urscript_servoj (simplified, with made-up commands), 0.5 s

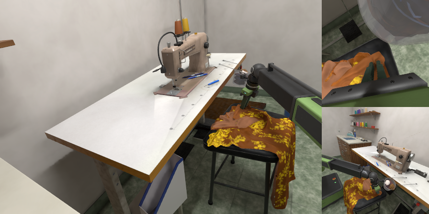R joints 61 294 10 -78 -42, 516 -733 547, 26 -10 -96, -34 -94 0, 12. Torso joints 293. Camera 318 400 1175, 52 -71 -47, -84 -53 -14
servoj([1.0564, 0.294, 0.1816, -1.3577, -0.7251])
rq_move(227)
set_torso([0.293])

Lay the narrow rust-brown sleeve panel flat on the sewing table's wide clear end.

rq_move(236)
